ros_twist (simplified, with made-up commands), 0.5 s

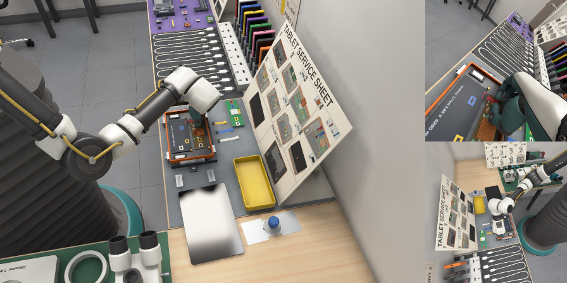R 446 -331 778, 0 0 -100, 63 77 0, 1, tips 18 34 106, 19 57 107, 6 44 72, -10 40 63, -22 40 58. Base. Camera -61 -851 1541, 48 43 -77, 65 -76 -2

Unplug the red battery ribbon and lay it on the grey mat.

twist: {linear: {x: -0.001, y: 0.001, z: 0.008}, angular: {x: 0.00, y: 0.00, z: 0.00}}
gripper: {position: 0.000}
thumb: {thumb_x: -0.001, thumb_y: 0.008, thumb_z: -0.005}
index: {index_x: 0.001, index_y: -0.005, index_z: -0.004}
middle: {middle_x: 0.000, middle_y: 0.000, middle_z: -0.010}
ring: {ring_x: 0.000, ring_y: 0.000, ring_z: -0.008}
little: {little_x: 0.002, little_y: 0.002, little_z: -0.006}
cmd_vel: {linear: {x: 0.000, y: 0.000}, angular: {z: 0.000}}
